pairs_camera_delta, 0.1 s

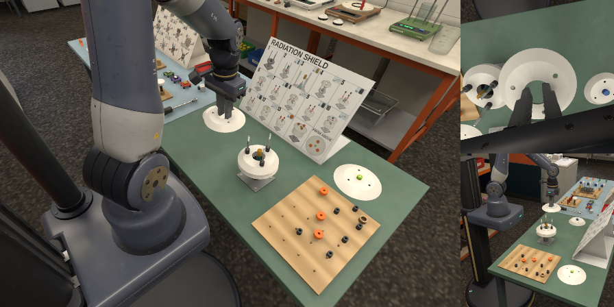R -16 -119 736, -2 69 72, -73 -50 46, 18. Base. Camera 644, 2 -69 -72

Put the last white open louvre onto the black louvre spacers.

position x=+42 y=+22 z=-28 rotation rx=-0.2 ry=+2.1 rz=+2.0 grip=+3 | base forward=+0 left=+0 turn_left=+0.0
